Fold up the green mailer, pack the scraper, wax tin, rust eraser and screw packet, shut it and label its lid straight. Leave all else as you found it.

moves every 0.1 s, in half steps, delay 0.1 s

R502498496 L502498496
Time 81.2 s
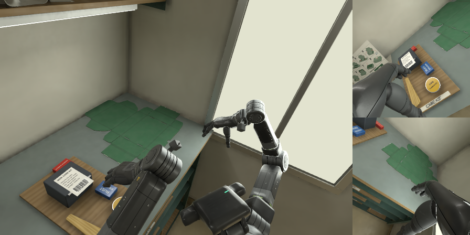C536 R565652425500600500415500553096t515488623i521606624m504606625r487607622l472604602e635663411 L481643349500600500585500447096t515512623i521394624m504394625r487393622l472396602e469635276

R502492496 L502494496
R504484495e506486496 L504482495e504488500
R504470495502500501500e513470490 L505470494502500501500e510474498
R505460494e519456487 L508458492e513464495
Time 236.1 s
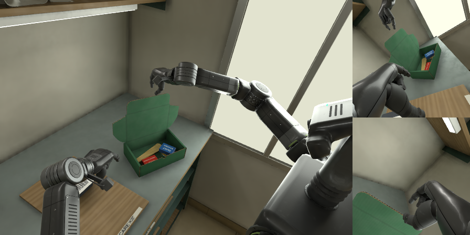C536 R491611452479593531449463577014t515526624i515567626m506544574r490540566l478539560e591595429 L461650369515595526471529409060t515504624i515402625m507456574r490460566l479461560e469630264

R503562505t500505500i501494500 L485498537502476474500t500488500i500512500
R501540504t500504500i501494500 L483498539502476474500t500488500i500512500
R503520501t500504500i500494500 L482498534502476474500t500488500i500512500
R505508497t499504500i500494500 L484496533503476476500t500489500i500512500
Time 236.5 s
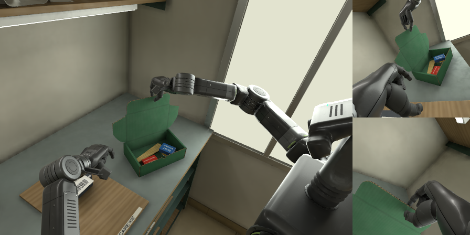C536 R491622452480593531449463578004t515532624i516559626m506544574r490540566l478539560e592600430 L458650376527592530492533406038t515490624i515417625m507456574r490460566l479461560e469632269

R506502498t500504500i501494500 L486496532503476476500t500490500i500512500
Rt500504500i501494499 L486498536502476474500t500491500i500505500
Rt500505500 L485498535502476474500t500492500i500505500
Rt500502499 L485498535501476477500t500500499i500504499
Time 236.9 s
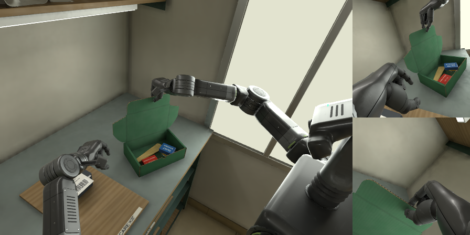C536 R492623452480593531449463578000t515536625i517553626m506544574r490540566l478539560e592601431 L455650383538586536513533407020t515477624i515429626m507456574r490460566l479461560e469633273

R505498494506500505500t501506498i501493498m500500499r500500499l501500499 L485498535501476477500t500496499i500510498m500500498r500499498l500499498
R511500488514500510500t501509496i502488496m500500497r500500497l501500497 L485498535502476474500t500501500i500501500m500500501r500499500l500499500
R515500483519500514500t501511496i502487495 L485496535502476474500t500495500i500502500m499500500l500500499
R516502481519500514500m500500497r500500497l501500497e517504510 L485496535503476476500t500500501i500497501m500500502r500500501l500501501e499498520
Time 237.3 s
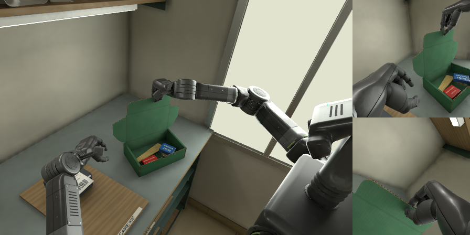C536 R492623451476590537451456575000t515537624i517552626m506544572r490540564l479539558e593602431 L452649390545578543534529410014t515475624i515434625m507457573r490459565l479460559e469635278

R524506471524500517500i502489496m500500497r500500497l501500497 L485498535503476476500t500499500i500501500
R532510461531500520500m500500497 L487498533502476474500i500499500
R534520455533500523500m500500497r500500497l500500498 L487498533502476474500
R535528456533500523500m500500497l500500498 L487498533501476477500
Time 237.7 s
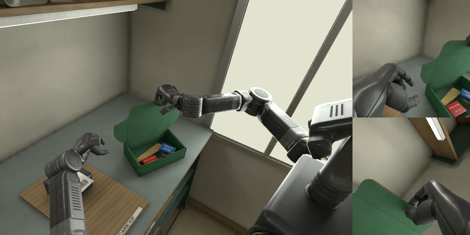C536 R496623445466578552457438565000t515537624i517552626m506544569r490540561l479539555e597604433 L449649398551569551552522418013t515473624i516434625m507457575r490460566l479461560e469634282

R532538458533500523500m500500497r500501497l500501498e503536505 L485500535501476477500
R528546463532500522500e496536501 L486498536502476474500
R522556472532500522500m500500497l500501499e488542496 L485498537502476474500
R516564481532500519500 L486500536502476474500
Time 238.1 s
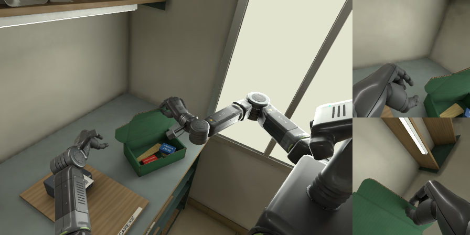C536 R502627437454557568469418548000t515540623i517553626m506544565r490541558l479540552e598609434 L446649405553560560568512428014t515473624i516433625m507456575r490460566l479461560e469634287

R509568492532502519500i502486495m500501498r499501499l500501499 L483500536500476476500
R506566498532502522500t501504499 L485500535501478477500
R501562504532500522500 L491498523501484484500
R498552508530500518500t501507498r500501499l500501499
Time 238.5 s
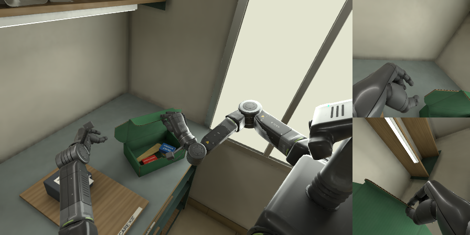C536 R503637434448533579482406528000t515540623i517555626m506545563r490541557l478541552e595619433 L443649412552551568579500439014t515473624i516433625m507456575r490460566l479461560e469633292

R498536508520500511500e492544488 L503494501
R499524506509502506500e500534493
Re502522496
hold
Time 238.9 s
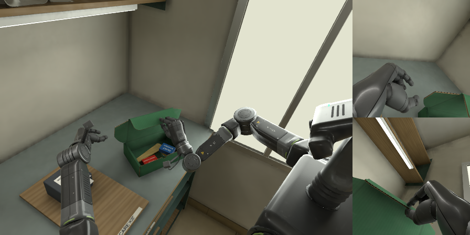C536 R503642435446518582491402516000t515537624i517555627m506545563r490542556l478542551e593627431 L443648412552550569580499440014t515473624i516433625m507456575r490460566l479461560e469633293

hold
hold
hold
R503488501488500489500t501505498i501492497 L505498507501500502500
R506468498479500483500t500501500i500501500 L509498513502500503500
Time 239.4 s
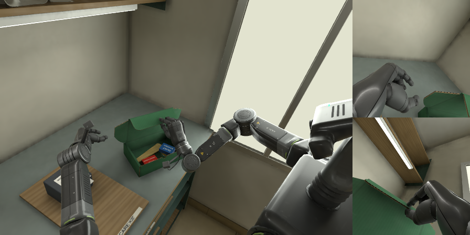C536 R502642435446518582491402515000t515537624i517555627m506545563r490542556l478542551e593628431 L443649412552550569580499440014t515473624i516433625m507456575r490460566l479461560e469633293

R507446495474500479500t500499500 L514498520505500504500
R508436494472502478500t500497500i500502500e515448514 L515498521505500504500
R508426494470500477500t500496500i500501500e512438511 L516498523505500504500
R511428498466500479500t500496500i500502500 L515498521505500504500
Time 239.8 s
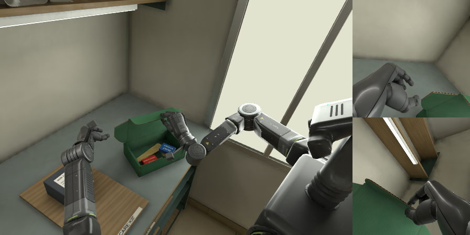C536 R503634435449537578480407531000t515537624i517558627m507545563r490542556l478542551e596621433 L445649416551549571580502440014t515473624i516433625m507456575r490460566l479461560e470634295

R527450511464496491500t500492500i499509499m500498503r500500503l500499503 L512496514
R548478528465494505500t500490500i499511499m500498505r500499504
R562498540463492513500t500493500i499508499m500499508r500498508l501498506
R561500543464492515500t500498500l500499503e597508525
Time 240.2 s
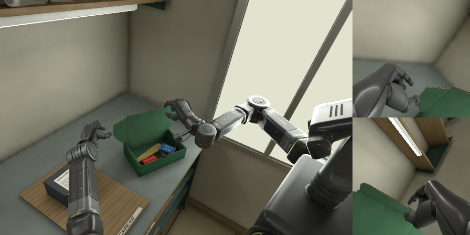C536 R508625436450557565473418551010t515529624i516565626m507543566r490542558l478541553e604614437 L446649419550548572580505440014t515473624i516433625m507456575r490460566l479461560e470635296

R560500541465492517500m500500504l500500503e601504520
R559500540465492517500i499499500m500500502r500500502l500500502e601504513
R560502541464492515500m500500502r500500502
R559500540464492515500
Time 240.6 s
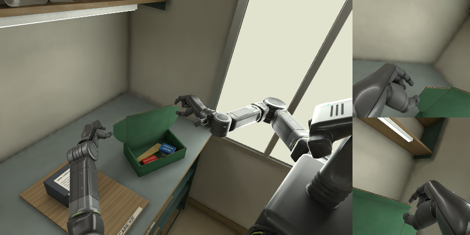C536 R520626443440564547479430568014t515526624i515568626m507543572r490540565l478540557e624616440 L447649419550548572580505440014t515473624i516433625m507456575r490460566l479461560e470635296

R557502541464492515500m500501502l501500501
R554506543464492515500
R546512546464492515500l500499501
R538520549464492515500l500499501
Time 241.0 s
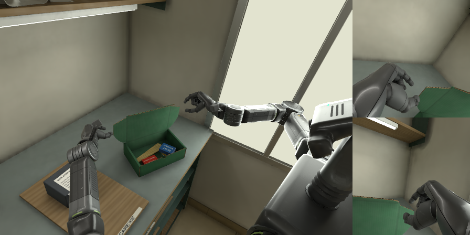C536 R530627450430566527481446582014t515527624i515568626m507544574r490540566l479540559e644617439 L447649419550548572580505440014t515473624i516433625m507456575r490460566l479461560e470635297

R527528554464492515500e562500484
R517534556464492515500
R509542559464492515500
R505546560464492515500
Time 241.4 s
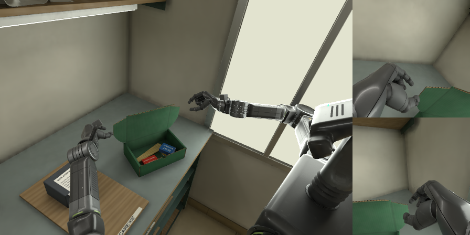C536 R536633460422563507481466592014t515527624i515568626m507544574r490540566l478539560e657618435 L447649419550548572580505440014t515473624i516433625m507456575r490460566l479461560e470635297

R503550561464492515500
R500548556467492515500
R482550541472494512500
R466544521481496508500
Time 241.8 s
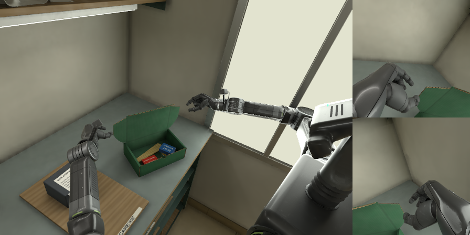C536 R537643472416553488478487597014t515527624i515568626m507544574r490540566l478539560e659620434 L447649419550548572580505440014t515473624i516433625m507456575r490460566l479461560e470635297

R467530506491498504500
hold
hold
hold
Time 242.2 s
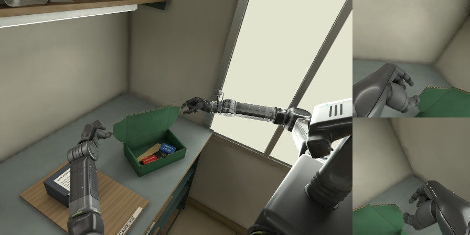C536 R531649475414548482477495597014t515527624i515568626m507544574r490540566l478539560e653623436 L447649419550548572580505440014t515473624i516433625m507456575r490460566l479461560e470635297

hold
hold
hold
R498498497 L498500497
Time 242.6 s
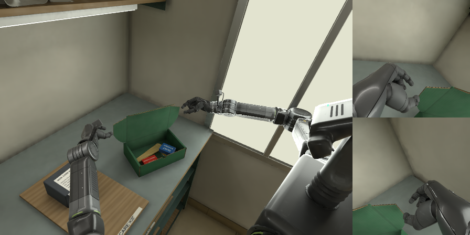C536 R532649475414548482477495597014t515527624i515568626m507544574r490540566l478539560e654623436 L447649419550548572580505440014t515473624i516433625m507456575r490460566l479461560e470635297

R497498495
hold
hold
hold
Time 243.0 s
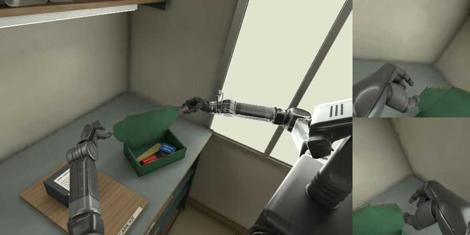C536 R531649475414548482477495597014t515527624i515568626m507544574r490540566l478539560e653623436 L446649419550548572580505440014t515473624i516433625m507456575r490460566l479461560e470635297

R482504491497500499500t500504501i501493500 L515504511499498498500t500496500i500503500
R465512485496500498500e465502509 L529512524496498498500e501490516
R459516480t500505500i501493500e461506507 L535514529t500496500i500503500e502490520
R468512481499500498500t500506500i501493500e472510505 L528512522t500497500i500503500
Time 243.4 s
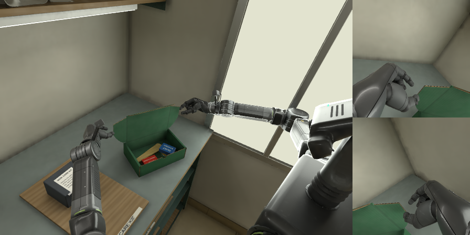C536 R528650473414548481477496597009t515529625i516563626m507544574r490540566l478539560e650624437 L449650421550549572581504441010t515471624i516435625m507456575r490460566l479461560e471634298

R480508482t500506500i501494500 L521508512t500497500i500503500
R489504488t500505500i501493500 L516504506t500497500i500503500
Rt500506499i500494499 Lt500497500i500504500
Rt500506499i500495499 Lt499497500
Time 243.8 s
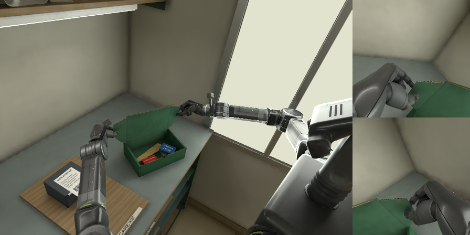C536 R523653471415549481477497597000t515536625i517555626m507544574r490540566l478539560e646626437 L454652425550549571581503441005t516467624i516438625m507456575r490460566l479461560e471634300

Rt500502499 Lt499497500i500504500
R501498497500502500500t501507498i502492498m500500499r500500499l500500499 L501498497500498500500t500497500i501504500
R502498492500512500500t501512496i502486495m500500497r500500497l501500497 L504500495500488500500t500496500i500504500
R504498485500524500500t502516495i503485494 L509500492500476500500i500504500e499502484
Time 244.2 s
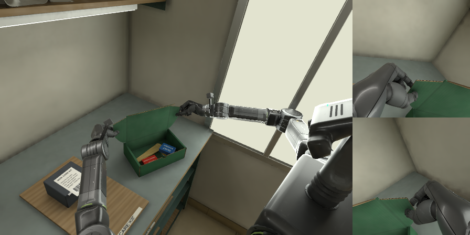C536 R523653471415549481477497597000t515537625i517552626m507544574r490540566l478539559e646626437 L454653425550549571581503441000t515464624i516443625m507456575r490460566l479461560e471634300

R508498480500534500500m500500497r500500497l501501497 L517500486501470497500t500496500i500504500
R507498475500536500500t502516494m500500497r500500497l501501497 L521498481501466497500t500499500i500501500
R507498468499538503500t501514494m500500497r500500497 L525500480502462499500t501496499i501506498m500500499l500499499
R504496461499540503500m500500497r500500497l500500498 L531498481502460499500t501491496i502512495m500500497r500500497l501500498
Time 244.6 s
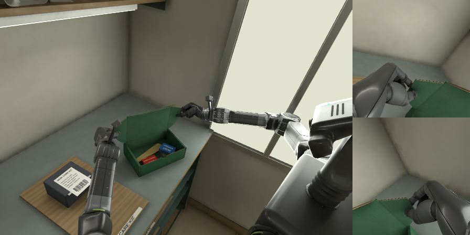C536 R524653468413549498496498600000t516538625i521551626m507544570r490540562l479540555e645631436 L456653423536549579590502457000t515461624i516444626m507456575r490460566l479461560e471637296

R503496454499542503500 L540500484502460499500t502488495i503516493l501500497
R495496450501540502500t502513496i498486494m500500497r500501497l500500498 L545498488502460499500i503515494m500500497r500500497l501500497e523544523
R486498449501540502500 L553500495502460499500t503491497m500500497r500500497e524538539
R478500447501540502500t504511497m500500497l500501498e401528490 L557500505502460499500i502515494m500500497r500500497l500500498
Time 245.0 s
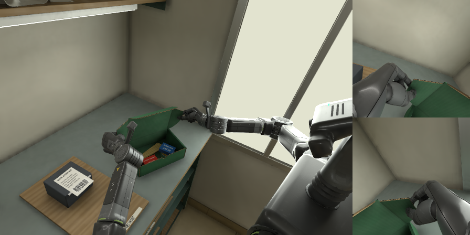C536 R525653462415548522524498597000t514541623i519552626m507544567r490540559l479540553e637637436 L460653419513549586599502484000t514457623i516445626m507456572r490460563l479461557e475648296

R470500450498538501500t506511497m500500497r500501498e393524486 L557498512502462499500t503493498m500500497r500500497l500500498
R467500455498536501500e393526479 L554498519502466499500m500500497r500500497l500500498
R466500465500528500500e407532471 L546500521500472500500
R472500473500520500500t503513495m500501499r499502499l500501500e432528472 L535498519500482500500t501490496m500500497r500499498l500499498
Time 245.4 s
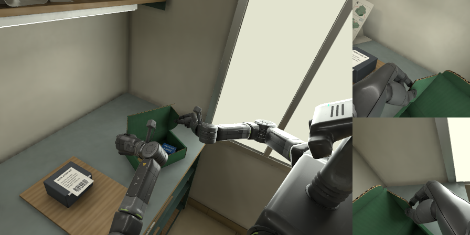C536 R521653455423547543548499587000t516539624i516553626m507544563r490541556l478541551e618642434 L469653420490547588599502510000t515459623i516445625m507456568r491460559l479461554e482654307

R484506477504510502500e464530476 L526502509504490502500
R503518469514502510500e498544480 L524516489513498508500m500500497r499499498
R515530463519494514500t500514495e523558477 L528528473518504512500
R519536465518492512500e533560475 L527532469516508513500m500499498r499499499l500499499
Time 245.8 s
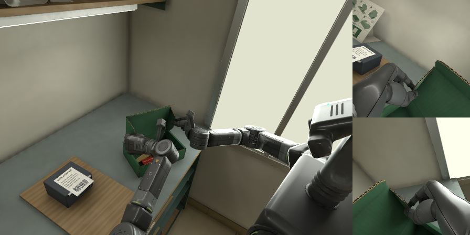C536 R518654451427543553557497582000t517538624i516553626m507545562r490543556l478542551e610649430 L473654421480543588598503521000t517460624i516445625m507456565r490459557l479460552e486656312

R517540469514490510500e535556473 L523536474512510511500
R517544471512490506500e538552474 L521542478511512509500
R516548474512488506500e545550474 L517546479510514510500r500498499l500499499
R514550481513484505500e550544473 L515548483510516510500
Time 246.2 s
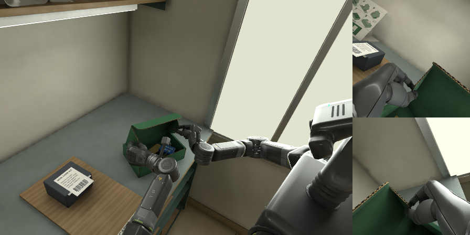C536 R522660445422531554554491584000t516538624i516553626m507545562r490543556l478542551e617660425 L477660415481532593598509517000t516461624i516445625m507455563r490458556l478459551e486663303

R511550485514482503500e553538475 L510548486508518512500e516532453
R510546490511482502500e550532478 L508544490504518509500e523536455
R508540494510484500500e545526481 L503540493503518508500e522532461
R506530498507484500500e540516487 L499530496502516506500e514520471
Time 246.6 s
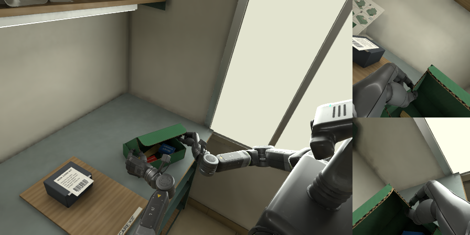C536 R525668442416524550547484587000t516538624i516554626m507545562r490543556l478542551e626667420 L478667411487524596598516509000t515462624i516445625m507455563r490457556l478458550e488668293

R503522501503488498500e529508492 L499522498501512504500e510512479
L501514502
hold
R500508500 L503508505
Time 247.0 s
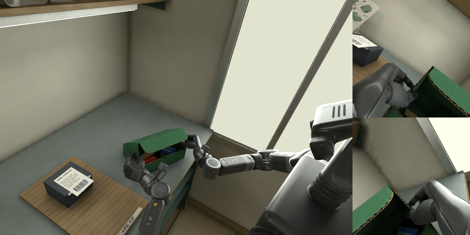C536 R526671442413521545542481589000t515537625i516554626m507545562r490543556l478542551e631670418 L478671410492521597598520503000t515462624i516445625m507455563r490457556l478458550e490671289

hold
Rt500512496i502486495
Rt500505499i501495499
Rt500499500i500501500
Rt500499500i500501500
R500504500499496498500t500499500i500502500
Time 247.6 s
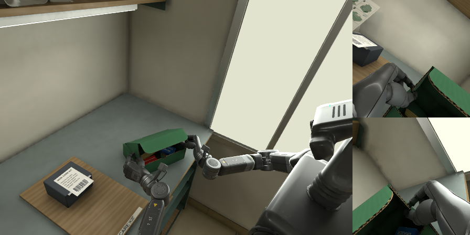C536 R526671442413522545542481589000t516535625i516554626m507545562r490543556l478542551e632670418 L478671410493521597598520503000t514462624i516445625m507455563r490457556l478458550e491671289

Rt500499500i500503500
Rt500496499i499510500m500500501r500500501l500500501
Rt499490499i498516498m500499505r500498504l501498503
Rt500486499i498525496m500498507r500499503l500499503
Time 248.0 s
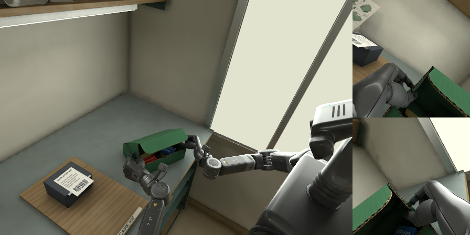C536 R526672442413522544540481590005t516532625i516558627m507545563r490543557l478542552e632669418 L478671410493521597598520503000t514462624i516445625m507455563r490457556l478458550e491671289

Rt500484500i499518498m500499508r500498506l501498505
Rt500490500i500509500m499500506r500500504
Rt500496500i501501501m499500504r500500504l500500503
Rm500500503r500500502l500500502
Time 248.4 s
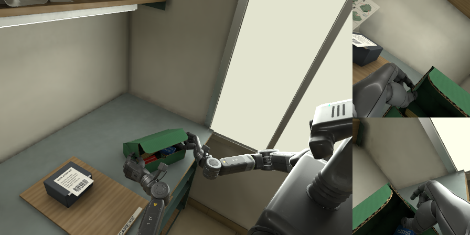C536 R526672442413523544540481590031t515516624i515579624m506544572r490541563l479539557e632669418 L478671410493521597598520503000t515462624i516445625m507455563r490457556l478458550e491671289

R512498492i500499501r500500502l500500502
R525496483
R545494481r500500502
R563488488r500499501
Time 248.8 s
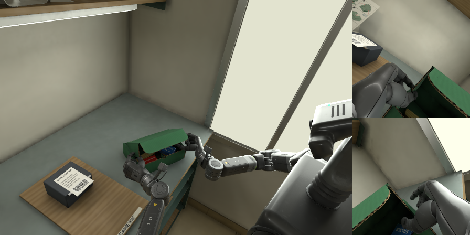C536 R529672440413523543540481590030t515516624i515578625m506543574r490541565l478539559e634670418 L478671410493521597598520503000t515462624i516445625m507455563r490457556l478458550e491671289

R576478511501498497500e575464521 Lt503486495i502513495
R578464532502494492500e586438533
R554448536502488482500e573422539
R524436525502482472500e548422538
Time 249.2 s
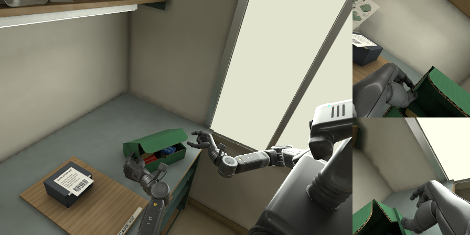C536 R543667442413526541537479591030t515516624i515578625m506543574r490540566l478539559e648663420 L478671410493521597598520503000t515462624i516445625m507455563r490457556l478458550e490671289

R501432512502478467500e528426537
R496432508502476464500e519428535
R493432507502476464500e514428531
R493432507502476464500
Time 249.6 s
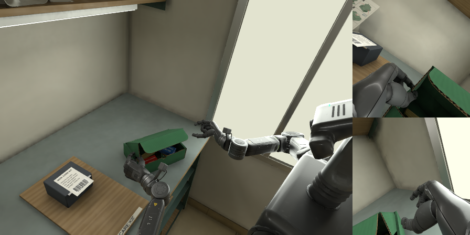C536 R544655445416545529517472595030t515516624i515578625m506543574r490540566l478539559e655648427 L478671410493521597598520503000t516461624i516445625m507455563r490457556l478458550e491671289

R489434505502476467500
R482440498502476467500
R461452483502476467500
R438466463502476467500
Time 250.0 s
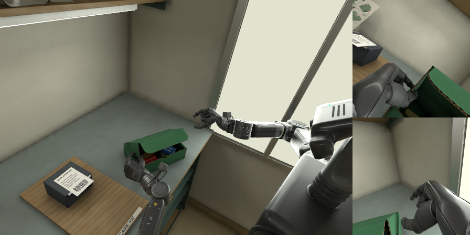C536 R542643445424564516495470595030t515516624i515578625m506543574r490540566l478539559e655636432 L478671410493521597598520503000t516461624i516445625m507455563r490457556l478458550e491671289

R415482444502478467500e384490526
R401490434502478467500e366488520
R396496431503478469500e356486507
R397496428503478469500e356482495
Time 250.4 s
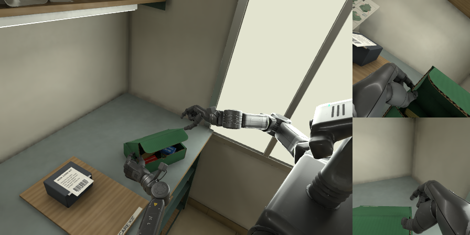C536 R525640435439579505474473593030t515516624i515578625m506543574r490540566l478539559e635633437 L478671411493521597598520503000t516461624i516445625m507455563r490457556l478458550e491671289

R397496428503480469500e361476484
R397496428501480470500e365470474
R402504432502480472500e377470466
R407514435502482474500e390476460
